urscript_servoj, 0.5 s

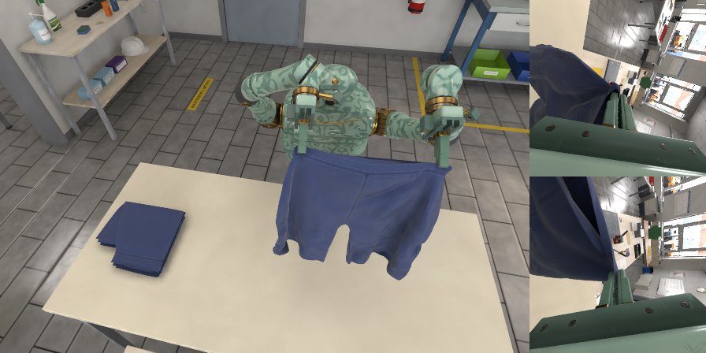R joints 157 14 -92 62 -126 98 -73, 633 -96 570, 87 1 -49, 49 2 87, 4. L joints 135 25 -50 68 99 -127 -15, 639 233 567, 86 2 -51, 51 1 86, 3. Torso joints 193. Base. Camera 1198 -98 1106, -65 -11 -75, -13 99 -3
servoj([2.7341, 0.2492, -1.6090, 1.0810, -2.1908, 1.7093, -1.2683]) # right
rq_move(246) # right
servoj([2.3492, 0.4328, -0.8736, 1.1915, 1.7196, -2.2148, -0.2581]) # left
rq_move(248) # left
set_torso([0.193])
set_base([0.000, 0.000, 0.0000])

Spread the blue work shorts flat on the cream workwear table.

servoj([2.7335, 0.3477, -1.6125, 1.3247, -2.2190, 1.7284, -1.1290]) # right
rq_move(253) # right
servoj([2.2956, 0.5358, -0.9003, 1.4142, 1.8275, -2.2724, -0.1004]) # left
rq_move(252) # left
